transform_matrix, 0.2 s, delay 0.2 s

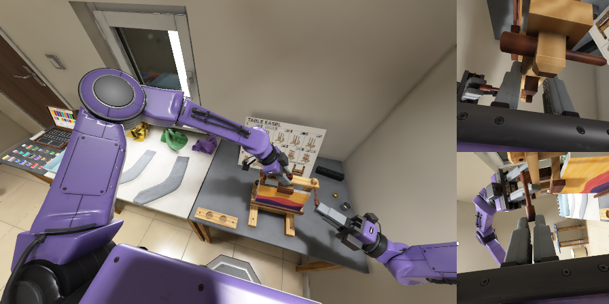R 354 -222 310, 46 89 0, 0 -1 -100, 10. L 450 -118 306, 1 -65 -76, 100 1 1, 31. Base. Camera 122 19 788, 63 15 -76, 23 -97 0
right matrix: 0.888 0.001 0.459 0.354 -0.459 -0.006 0.888 -0.222 0.004 -1.000 -0.004 0.310; gripper: 0.010
left matrix: -0.003 1.000 0.012 0.450 0.760 0.010 -0.650 -0.118 -0.650 0.007 -0.760 0.306; gripper: 0.031
base: 0.000 0.000 0.000

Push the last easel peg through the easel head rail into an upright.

right matrix: 0.886 -0.010 0.464 0.362 -0.464 0.001 0.886 -0.222 -0.009 -1.000 -0.003 0.309; gripper: 0.000
left matrix: -0.005 1.000 0.004 0.450 0.773 0.006 -0.635 -0.118 -0.635 0.000 -0.773 0.294; gripper: 0.000
